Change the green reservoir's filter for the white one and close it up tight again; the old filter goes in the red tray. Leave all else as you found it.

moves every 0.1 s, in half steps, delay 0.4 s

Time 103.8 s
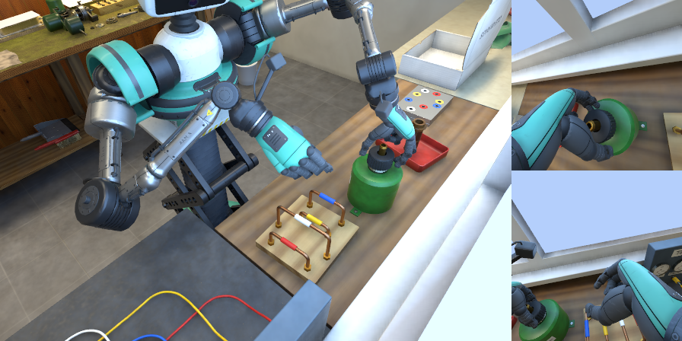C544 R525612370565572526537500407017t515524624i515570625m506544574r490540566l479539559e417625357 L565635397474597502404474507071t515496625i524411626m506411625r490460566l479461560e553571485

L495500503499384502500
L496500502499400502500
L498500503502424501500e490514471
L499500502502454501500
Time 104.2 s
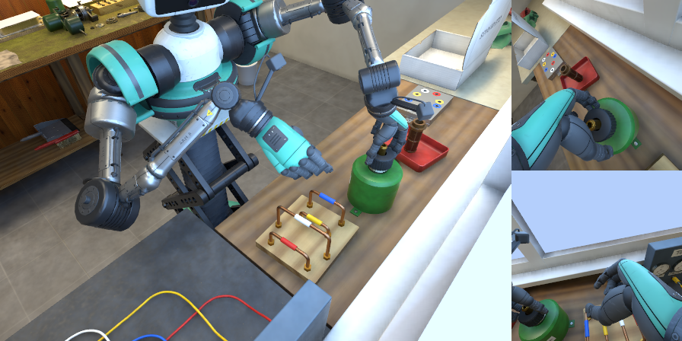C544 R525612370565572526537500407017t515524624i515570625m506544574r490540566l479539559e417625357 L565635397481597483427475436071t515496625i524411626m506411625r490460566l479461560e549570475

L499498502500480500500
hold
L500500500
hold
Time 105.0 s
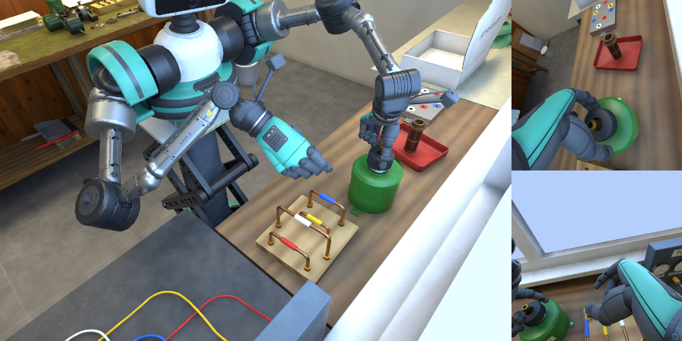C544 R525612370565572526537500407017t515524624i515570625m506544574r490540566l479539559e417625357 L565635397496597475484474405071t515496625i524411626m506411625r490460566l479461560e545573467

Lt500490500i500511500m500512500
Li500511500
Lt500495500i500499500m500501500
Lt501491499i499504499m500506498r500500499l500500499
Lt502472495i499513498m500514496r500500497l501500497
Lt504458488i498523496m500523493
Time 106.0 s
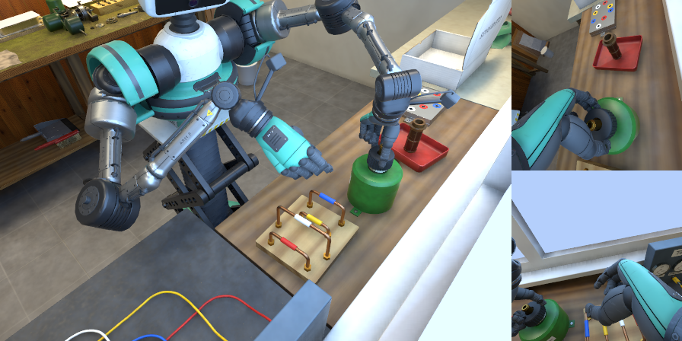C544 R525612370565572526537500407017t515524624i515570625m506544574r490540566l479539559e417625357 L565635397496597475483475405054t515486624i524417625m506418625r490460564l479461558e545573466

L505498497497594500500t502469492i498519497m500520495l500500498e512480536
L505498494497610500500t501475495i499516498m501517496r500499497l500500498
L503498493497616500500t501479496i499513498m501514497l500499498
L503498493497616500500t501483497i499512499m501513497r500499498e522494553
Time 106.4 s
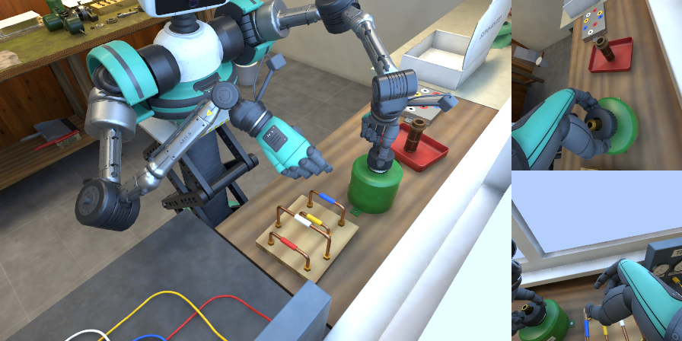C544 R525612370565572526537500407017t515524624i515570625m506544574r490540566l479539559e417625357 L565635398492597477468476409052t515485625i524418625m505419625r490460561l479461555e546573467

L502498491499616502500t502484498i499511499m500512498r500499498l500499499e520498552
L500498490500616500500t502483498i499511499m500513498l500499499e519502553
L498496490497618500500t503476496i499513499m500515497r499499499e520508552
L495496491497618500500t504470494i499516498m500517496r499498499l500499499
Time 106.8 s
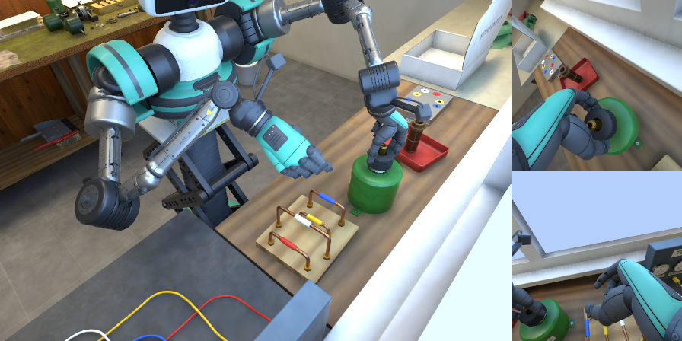C544 R525612370565572526538500407017t515524624i515570625m506544574r490540566l479539559e417625357 L565635398477597488415475454053t514487624i524418625m506419625r490459558l479460552e549570475

L495496491499618502500t504469494
L492496491499616502500
L492496491499616502500t504470494i499515498e514530521
L492496494499616502500e511530509
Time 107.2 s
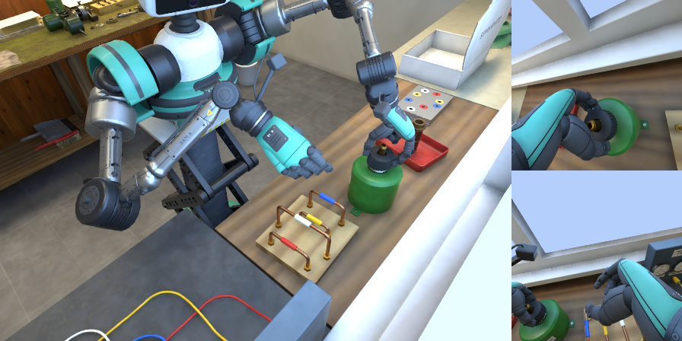C544 R526612370565572526538500407017t515524624i515570625m506544574r490540566l479539559e417625357 L566635398476597509408474528053t513488624i523419625m505420625r490458556l478459551e553570485

L491496495500616503500t504472494i499514498m501515496e508534496
L490498497500616503500e507538485
L490498497502616501500t503473495i499513498m501514496e501532473
L490498500502618501500e497528459
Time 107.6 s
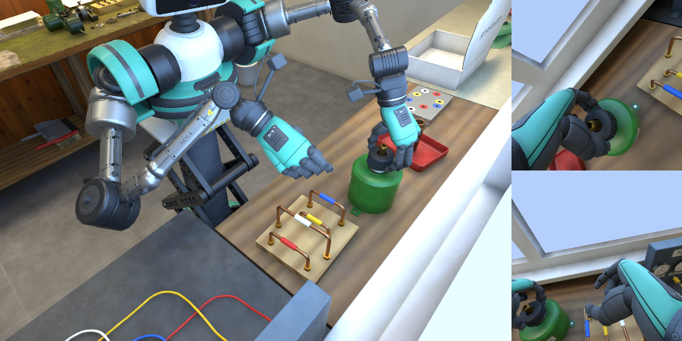C544 R526612370565572526538500407017t515524624i515570625m506544574r490540566l479539559e417625357 L566636397489597523455474586053t514488624i524420625m505421625r490457556l478458551e556576492

L489496501502618501500t502474496i499512499m500512498e493524448
L490498502502616501500i499511499e488520444
L492498504501616498500t502475496e484514443
L493498505501616498500e480510435
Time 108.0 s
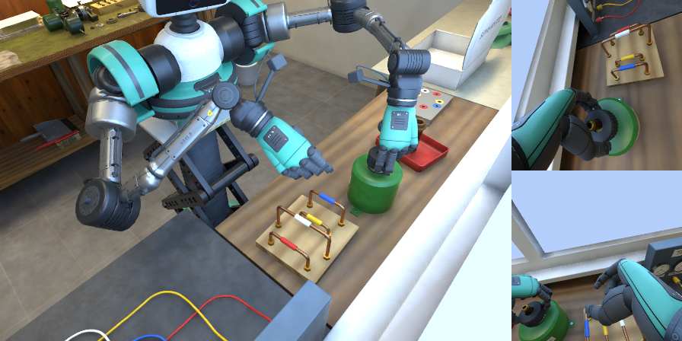C544 R526612370565572526537500407017t515524624i515570625m506544574r490540566l479539559e417625357 L566636397509597524530474592053t515489624i524420625m506421625r490457556l478458551e557583490

L495498506503616500500e475508439
L497498507504616498500e472498442
L498498506502616497500
L499498507502600497500t500475496
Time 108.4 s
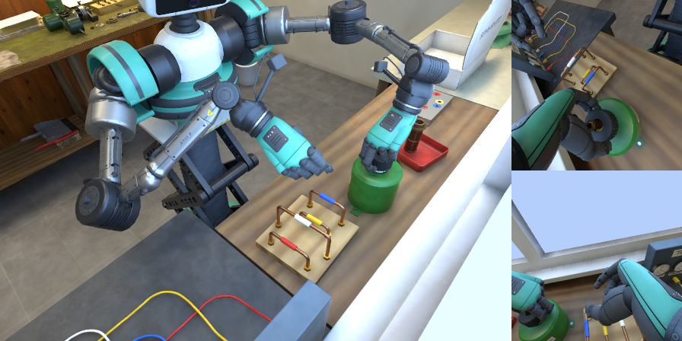C544 R526612370565572526537500407017t515524624i515570625m506544574r490540566l479539559e417625357 L565635397523597510587474543053t516489624i524420625m506421626r490457556l478458551e556587480

L501498506501578498500
L500498503501548498500
hold
hold
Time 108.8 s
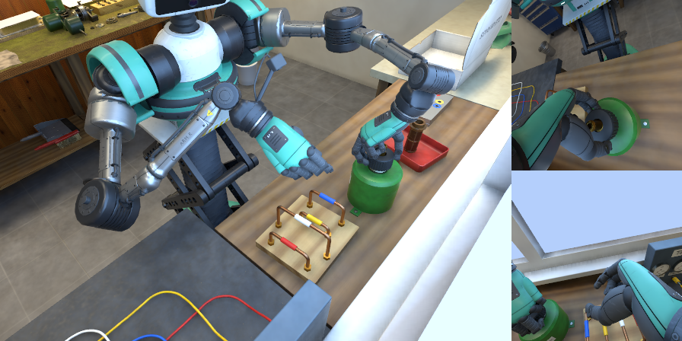C544 R525612370565572526537500407017t515524624i515570625m506544574r490540566l479539559e417625357 L565635397524597491591475468053t517489624i524420625m506421626r490457556l478458551e551588469

hold
Lt499483498i499508499m500508498
Lt500496500i500502500m500502500
Lt500501500i500499500m500499500
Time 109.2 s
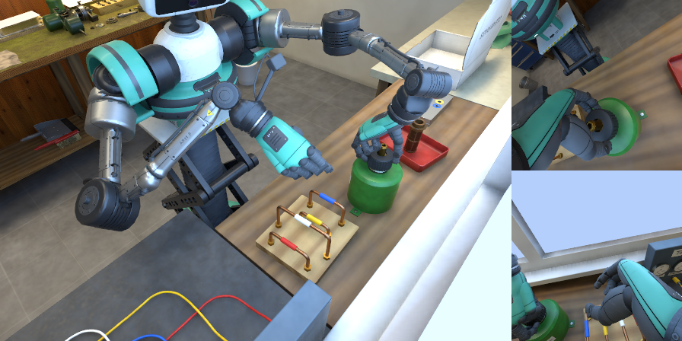C544 R525612370565572526537500407017t515524624i515570625m506544574r490540566l479539559e417625357 L565635397520597485579475444053t516489624i524420625m506421626r490457556l478458551e549588465

Lt500501500i500499500m500499500
Lt500501500i500498500m500498500
Lt500502500i500498500m500498500
Lt500506500i500493500m500492500r500501502l500501501
Li500493500m500492500r501504504l501502505
Lt499503500i500496500r500501505l500501504
Lr500501503l501502504
L500500500500494500500r500499505l501501504
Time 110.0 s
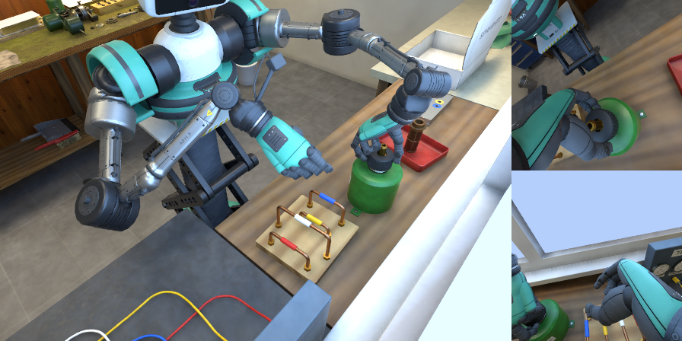C544 R525612370565572526537500407017t515524624i515570625m506544574r490540566l479539559e417625357 L565635397521597485579474444060t516492625i524416626m506418626r490457556l478458551e549588465

L500500500500474500500l501501504
L498500499500448500500e509498515
L498498496500418500500r500500502
L500498497498396499500l500500501
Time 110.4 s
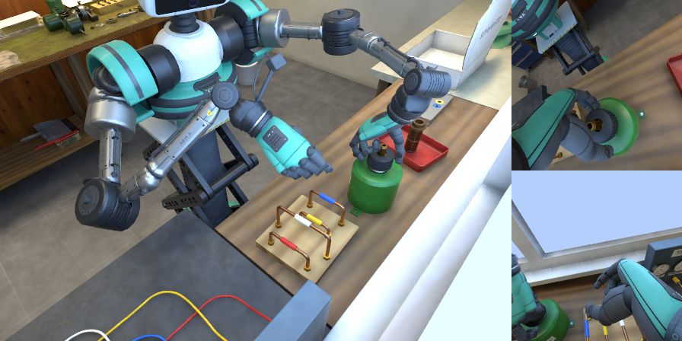C544 R525612370565572526537500407017t515524624i515570625m506544574r490540566l479539559e417625357 L565635397521597485579474444070t515496625i524411626m506411626r490459561l478461556e549588465

L501498496498386499500r500501501e526498554
L502498497499386502500r500501501
L501498496499386502500
L502498497497384500500e521490563
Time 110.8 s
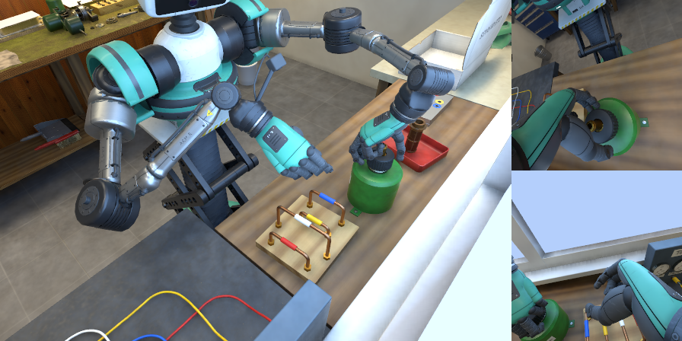C544 R525612370565572526537500407017t515524624i515570625m506544574r490540566l479539559e417625357 L565635397526597495595474481070t515496625i524411626m506410626r490459565l479461559e550588468

L502498497498384499500
L504498498498384499500e510472552
L504500498499386502500
L504498498497384500500
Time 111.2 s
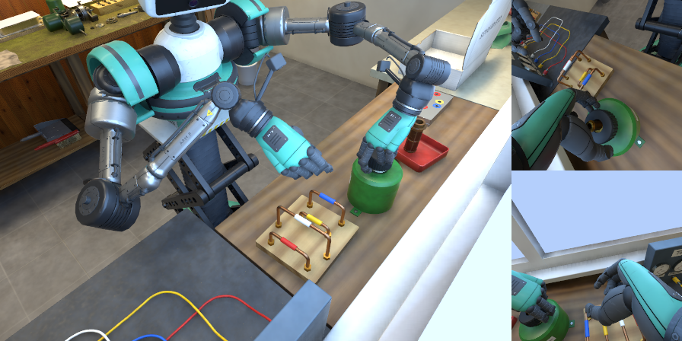C544 R525612370565572526538500407017t515524624i515570625m506544574r490540566l479539559e417625357 L565635397522596515580474553070t515496625i524411626m506410626r490460566l478461560e555588478

L504496498497384500500e498464524
L503498500500384500500
L503498502499386502500e490462497
L503500502499384502500
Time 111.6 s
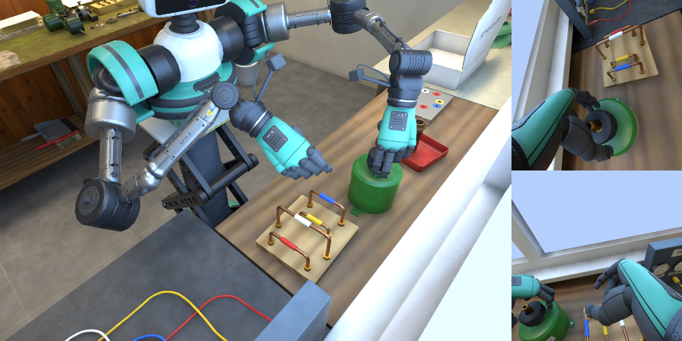C544 R525612370565572526537500407017t515524624i515570625m506544574r490540566l479539559e417625357 L565635397505596526518474595070t515496625i524411626m506410626r490460566l479461560e557583489

L503498502500384500500e483464476
L502498504500384500500
L502498504500384500500
L499498504500384500500e480484451
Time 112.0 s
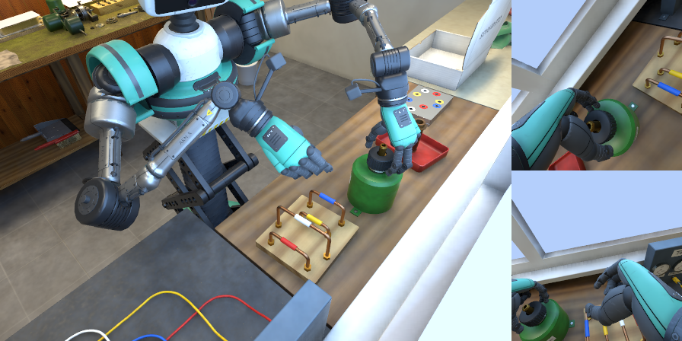C544 R525612370565572526538500407017t515524624i515570625m506544574r490540566l479539559e417625357 L565635397485597521445474580070t515496625i524411626m506410626r490460566l479461560e556576492

L499500504500384500500
L496500505500384500500e477492443
L496500505500384503500
L496498505502384501500e477504448
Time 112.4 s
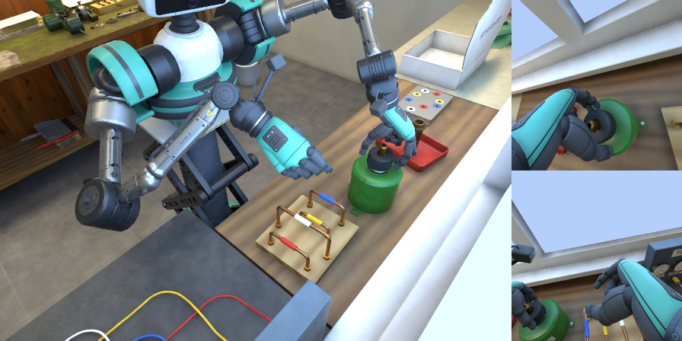C544 R525612370565572526537500407017t515524624i515570625m506544574r490540566l479539559e417625357 L566635397475597504405474516070t515496625i524411626m506410626r490460566l479461560e553571486

L498500503502386501500
L495502503500392500500
L496500502500412500500e487512469
L496500502500436500500
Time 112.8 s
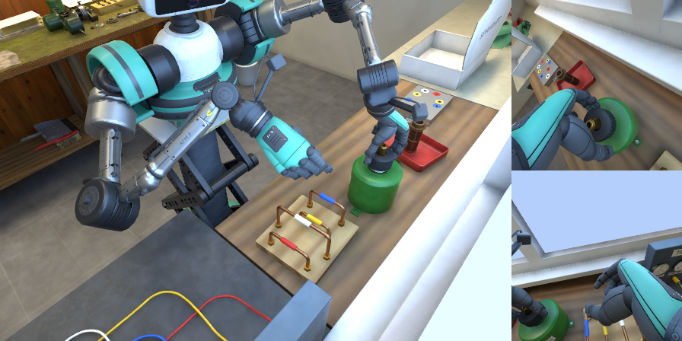C544 R525612370565572526537500407017t515524624i515570625m506544574r490540566l479539559e417625357 L565635397479597484422474443070t515496625i524411626m506410626r490460566l479461560e549570476

L499498502500468500500
hold
hold
L500500500500500500500
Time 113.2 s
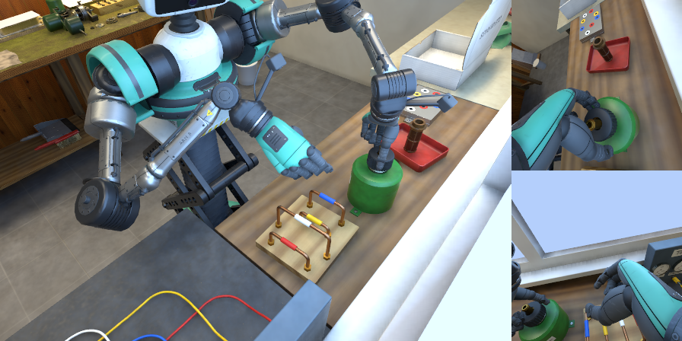C544 R525612370565572526537500407017t515524624i515570625m506544574r490540566l479539559e417625357 L565635397494597475475474407070t515496625i524411626m506410626r490460566l479461560e546572468

hold
Lm501501500
Lt500494500i500506500m501507500
L500498500t500489500i500511500m500512500
Lt500489500i500511500
Lt500501500i499500500m500501499
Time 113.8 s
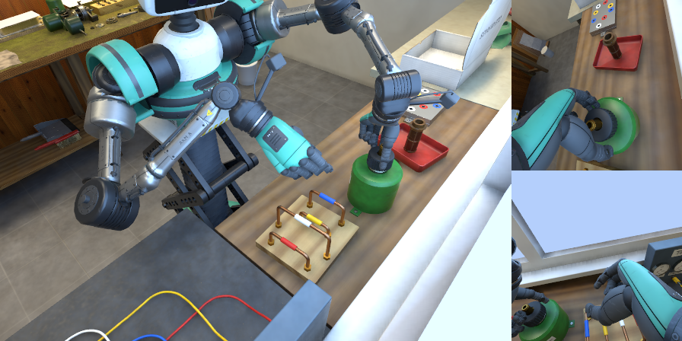C544 R525612370565572526537500407017t515524624i515570625m506544574r490540566l479539559e417624357 L565635397496597475484475405070t515496625i524411626m506410626r490460566l479461560e545573466

Lt501488499i499506500m500507498r500500499l500500499
Lt502469494i498515498m500515496r500500497l501500497
Lt504456487i498524496m499523493
Lt503459488r500500497l501499497
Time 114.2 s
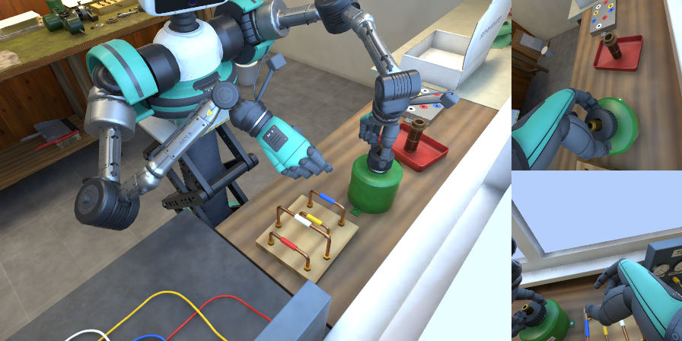C544 R526612370565572526538500407017t515524624i515570625m506544574r490540566l479539559e417624357 L565635398496597475484475405056t515488625i524417626m506418626r490460566l479461560e545573466

L500498500499516502500t504458486i498527494m500526492r500500497l501499497
L501498498497538500500t503462488i498525495m500524493r500500497
L504498498497568500500t503466491i499521497m500521495r500500497l500500498
L504498495498594499500t502471493i499518497m500518496r500500497l500500498e511482534
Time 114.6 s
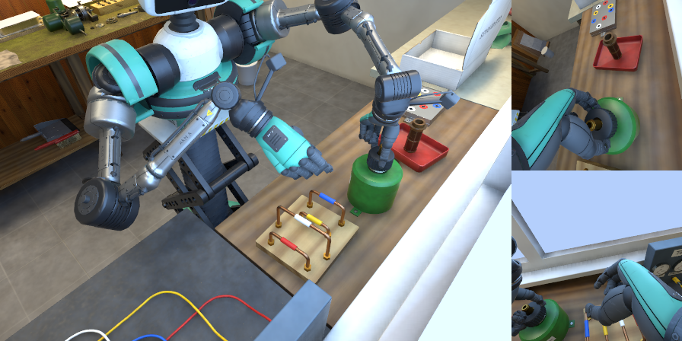C544 R525612370565572526537500407017t515524624i515570625m506544574r490540566l479539559e417624357 L565635397496597475483475405052t515485624i524417626m506418625r490460563l479461557e545573466

L505498494498610499500t502476495i499515498m501515497l500500498
L503498493498616499500t502481497i499513499m501513498r500499498l500499498
L503498493499618502500t502485498i499511499m501512498e522494553
L502498491499618502500r499499499e520496552
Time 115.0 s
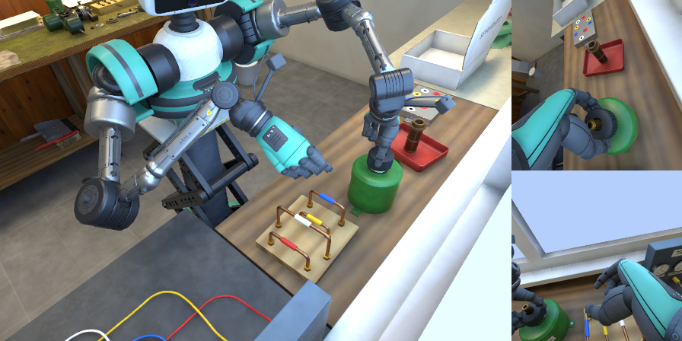C544 R525612370565572526538500407017t515524624i515570625m506544574r490540566l479539559e417624357 L565635398488597478454475415052t515485625i524418625m505419625r490460560l479460554e546572468

L500498490499616502500t503483497i499512498m500513497r499499499l500499499e519500553
L498498490497616500500t504476496i499514499m500515497e522512553
L496498489497616500500t505471494i499516498m500517496r500499499e521520547
L495496491497618500500t505469493i499517498m500517496r500498499e520526539
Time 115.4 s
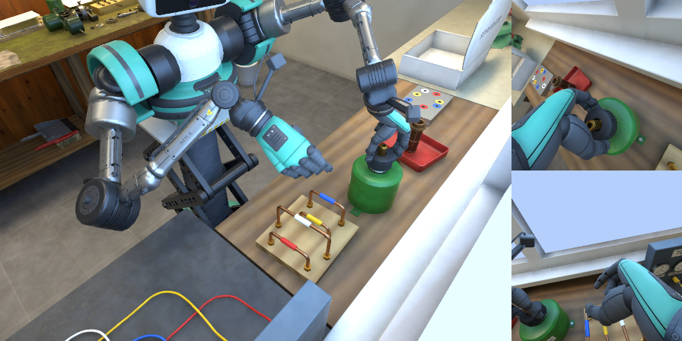C544 R526612370565572526538500407017t515524624i515570625m506544574r490540566l479539559e417625357 L566636398475597493408474472053t514487624i524418625m506419626r491459557l479459552e550570477

L493496492500618500500e517528534
L492498491500616500500t505470494i498516498m500516496e514532524
L491498493499616502500t505471494i498515498e512534510
L491498495500616503500t504472494i499514498m500514496e510538498
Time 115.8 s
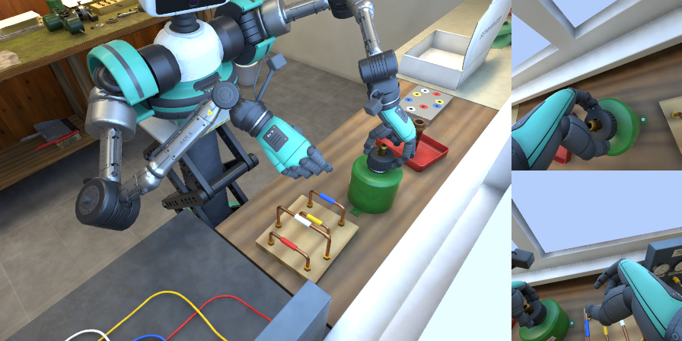C544 R526612370565572526538500407017t515524624i515570625m506544574r490540566l479539559e417625357 L566636397478597513415474546053t513487624i524419625m506420625r490458556l478458551e554571487

L490498497500616503500t504474495i499512498m501513497e507538485
L490498497502616501500t503476496m501512497e501532473
L490498500502618501500t502477496m501511497e497528462
L489498501502618501500i499511499e493524451
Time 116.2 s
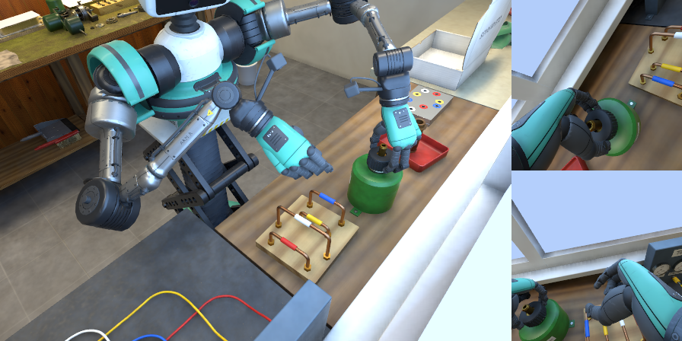C544 R526612370565572526537500407017t515524624i515570625m506544574r490540566l479539559e417625357 L566636397494597525473474593053t515488625i523420625m505421625r490457556l478458551e557577492

L490498502502616501500e488522447
L492498504502616501500t501475496i499512499e483518441
L493498505502616501500t501473495i499513498m500512497e479512437
L495498506503616500500t501472495m500513497e475506439
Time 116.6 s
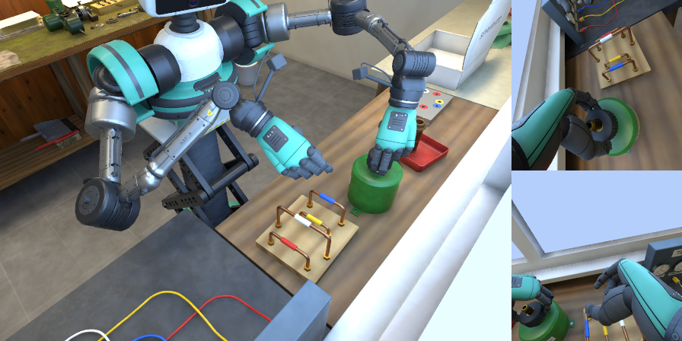C544 R526612370565572526537500407017t515524624i515570625m506544574r490540566l479539559e417625357 L565636397513597522548474584053t516488625i523420625m506421625r490457556l478458551e557584488

L495498506501616498500e474500443
L498498506501616498500t501473495e473498450
L498498506501600498500
L499498504501578498500
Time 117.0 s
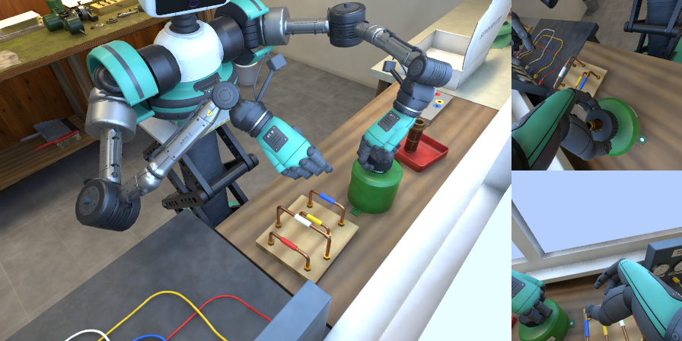C544 R526612370565572526537500407017t515524624i515570625m506544574r490540566l479539559e417625357 L565636397524597506593475525053t516488624i523420625m506421625r490457556l478458551e554588477

L500498503501548498500
L500498503501522498500
hold
L500498500
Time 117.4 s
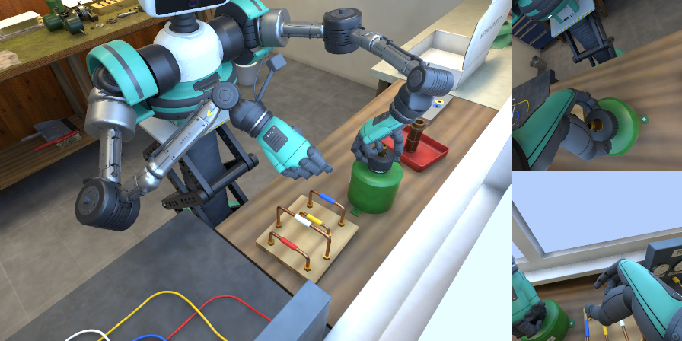C544 R525612370565572526537500407017t515524624i515570625m506544574r490540566l479539559e417625357 L565636397522597488586475457053t516488624i523420625m506421625r490457556l478458551e550588467

Lt499473495
hold
Lt499482497i499509499m500508498
Lt501496500i500502500m500502500
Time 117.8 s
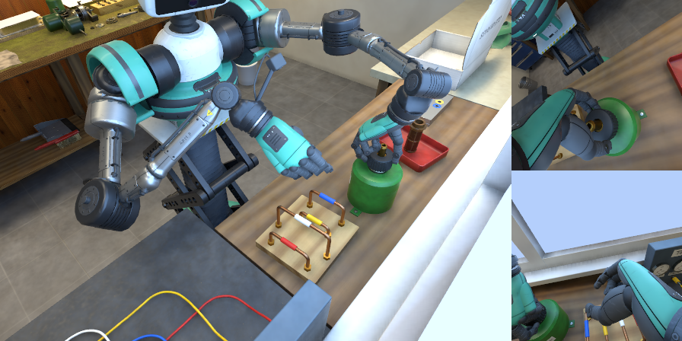C544 R525612370565572526537500407017t515524624i515570625m506544574r490540566l479539559e417625357 L565636397520597485579475444053t516488624i523419625m506421625r490457556l478458551e549588465

Lt501501500i500499500m500499500
Lt501501500i500499500m500499500
Lt500502500i500498500m500498500
Lt500502500i500498500m500498500
Lt500506500i500493500m500493500r500501502l500501501
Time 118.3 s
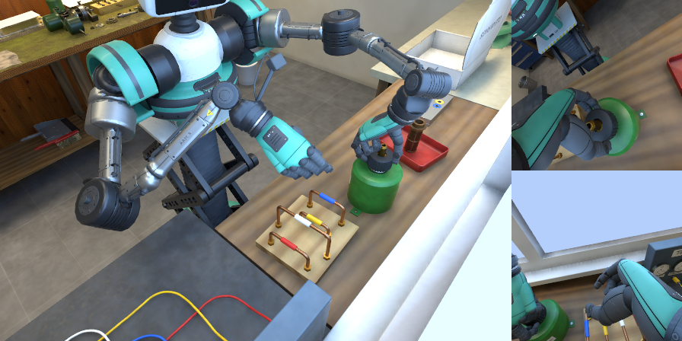C544 R525612370565572526537500407017t515524624i515570625m506544574r490540566l479539559e417625357 L565636397521597485579475444055t516489624i524418625m506419626r490457556l478458551e549588465

Lt500506500m500493500r500500504l501503503
Lt499504500i500496500r500501504l500502505
Lr500502506
L500500500500494500500r500502505l500500502
L498500499500474500500r500501504l500499503
L498500499500448500500e509498515
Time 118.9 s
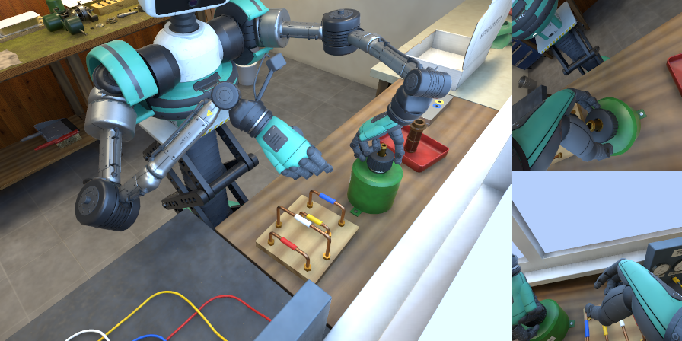C544 R525612370565572526537500407017t515524624i515570625m506544574r490540566l479539559e417625357 L565636397521597485579474444068t516495624i524412625m506413626r490458558l478460552e549588465

L498498499500418500500r500500502l501500502
L500498497500396500500m501500500l501500501
L499498494498386499500e525498548
L501498496498384499500l500500501
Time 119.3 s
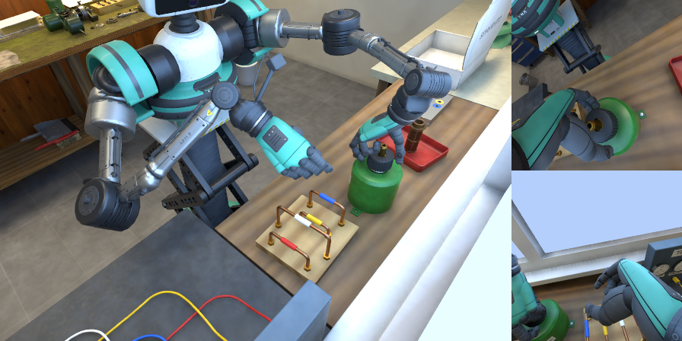C544 R525612370565572526537500407017t515524624i515570625m506544574r490540566l479539559e417625357 L565636397522597487582474449070t515496624i524411625m506411625r490460564l478461556e549588466

L501498496497384500500e524490563
L502498497497384500500l500501501
L504498495499386502500e514482560
L505498497499386502500
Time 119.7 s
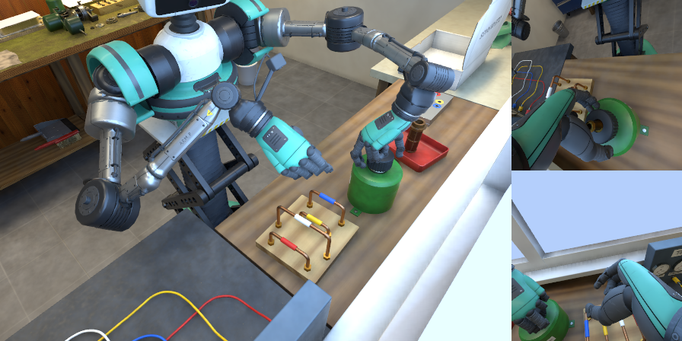C544 R525612370565572526537500407017t515524624i515570625m506544574r490540566l479539559e417625357 L565636397526596503596474509070t515496624i524411625m506411625r490460566l479460559e553588473

L504498498497386500500
L503498500498384499500e501466537
L503498500500384500500
L504498501499384502500
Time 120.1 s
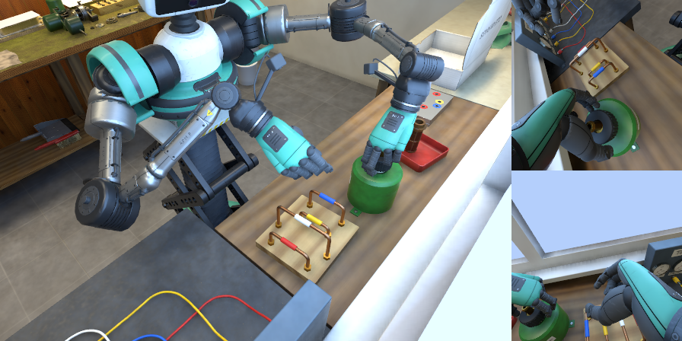C544 R525612370565572526537500407017t515524624i515570625m506544574r490540566l479539559e417625357 L565636397517596521561473575070t515496624i524411625m507411625r490460566l479461560e557586484

L504498501499384502500e488460498
L503498502499384502500
L502498501500384500500
L500500503500384500500e482472465
